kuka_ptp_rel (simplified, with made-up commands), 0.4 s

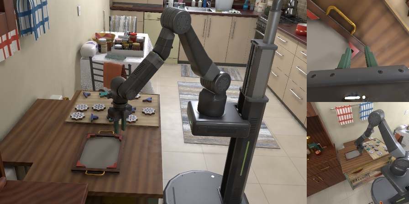R joints -32 49 85 0 46 77, 535 217 53, 1 0 -100, -71 -71 0, 31. Torso joints 481. Base. Camera 425 1395 787, -3 -90 -44, -100 1 5

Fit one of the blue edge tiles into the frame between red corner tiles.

PTP_REL {A1 9.60, A2 -2.22, A3 2.49, A4 0.06, A5 -0.25, A6 -9.15}
GRIP(47.2)
